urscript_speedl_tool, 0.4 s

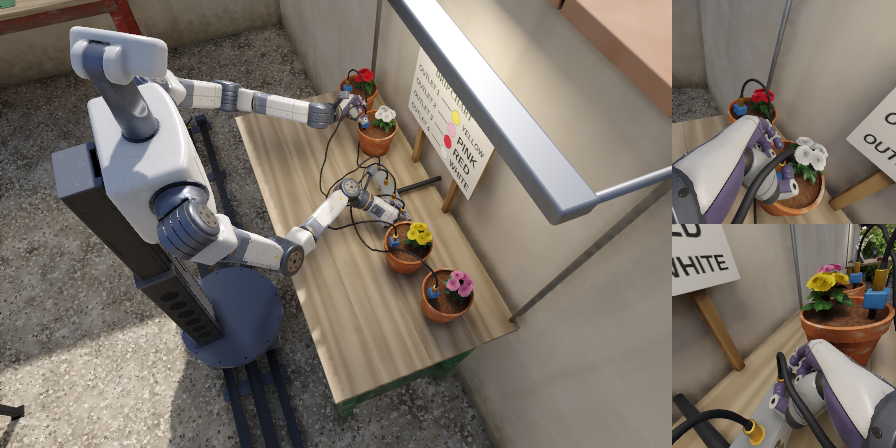R 232 1234 766, 68 65 35, 54 -11 -84, 2, tips 22 33 107, 19 56 108, 6 44 64, -10 41 57, -20 39 54. L 112 1101 1087, 81 59 2, 2 0 -100, 15, tips 17 -26 106, 17 -68 108, 6 -43 74, -10 -40 66, -22 -39 59. Base. Camera 1285, 0 86 50, 100 0 0

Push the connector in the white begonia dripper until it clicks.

speedl(in_tool([0.000, 0.000, 0.000, 0.00, 0.00, 0.00]), a=5) # right
rq_move(255) # right
set_thumb([0.000, 0.000, 0.000]) # right
set_index([0.000, 0.000, 0.000]) # right
set_middle([0.000, 0.000, 0.000]) # right
set_ring([0.000, 0.000, 0.000]) # right
set_little([0.000, 0.000, 0.000]) # right
speedl(in_tool([-0.001, 0.004, 0.001, -0.03, 0.00, 0.00]), a=5) # left
rq_move(248) # left
set_thumb([0.001, -0.011, -0.005]) # left
set_index([0.003, 0.017, -0.006]) # left
set_middle([0.000, -0.001, -0.004]) # left
set_ring([0.000, 0.001, -0.003]) # left
set_little([0.000, 0.000, 0.000]) # left
set_base([0.000, 0.000, 0.000])
